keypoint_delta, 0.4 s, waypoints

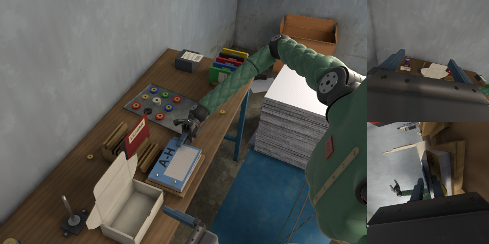R -25 1055 949, -42 12 -90, 5 99 11, 22. L -68 609 309, -85 7 53, 52 -12 85, 110. Base. Camera 1116, -1 69 72, 100 1 0

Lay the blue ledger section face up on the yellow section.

R520494544501504500500495499 L500500500 B500500500
